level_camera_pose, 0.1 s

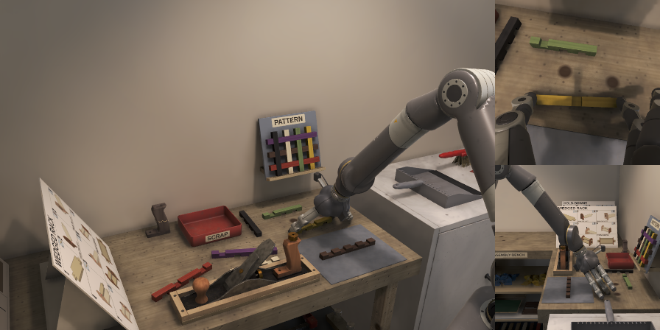R 228 770 1283, -29 83 47, 84 -1 54, 143, tips 0 -85 176, 30 127 155, 0 81 179, -30 124 157. Base. Camera 793, 0 41 91, 100 -1 0
R557693571471583547584499554143t500500500i500500500m500500500r500500500 B500500500

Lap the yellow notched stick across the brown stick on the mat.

R557693571471583547584499554129t500527504m500458503
